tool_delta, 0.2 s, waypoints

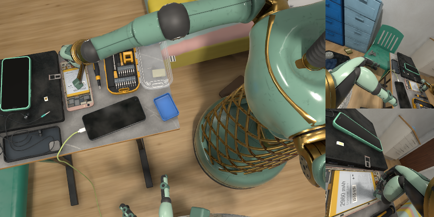R -248 848 395, 0 100 0, -83 0 56, 0, tips 15 34 90, 16 44 91, 5 37 57. L -34 641 27, -38 45 81, 78 -32 54, 81, tips 13 10 103, 18 -89 104, 3 -89 105. Camera 853, 0 95 30, 100 0 0

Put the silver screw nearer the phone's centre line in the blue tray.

R500500499499500500501t501503499i500497498m500500498 L500500500
